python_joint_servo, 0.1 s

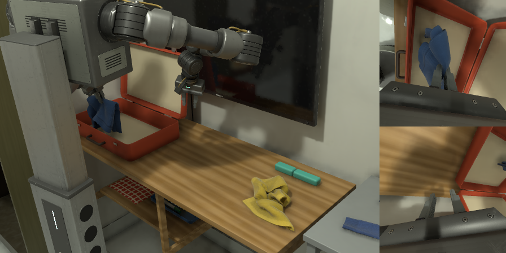R joints 65 40 -89 121 -66 -34 143, 437 -171 1006, 23 25 -94, -31 93 17, 35. L joints -11 -1 7 125 0 -93 -108, 396 303 950, 35 5 -94, 92 -19 34, 7. Torso joints 940. Base. Camera -904 -1178 1727, 71 54 -44, 57 -82 -7
right.servo_j([1.129, 0.698, -1.556, 2.110, -1.154, -0.595, 2.493])
right.gripper.move(0.035)
left.servo_j([-0.189, -0.025, 0.130, 2.175, -0.007, -1.622, -1.884])
left.gripper.move(0.007)
torso.move(0.940)
base.move(0.000, 0.000, 0.000)

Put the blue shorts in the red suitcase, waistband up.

right.servo_j([1.129, 0.698, -1.556, 2.109, -1.153, -0.594, 2.492])
left.servo_j([-0.181, 0.022, 0.090, 2.161, -0.028, -1.680, -1.815])
left.gripper.move(0.004)
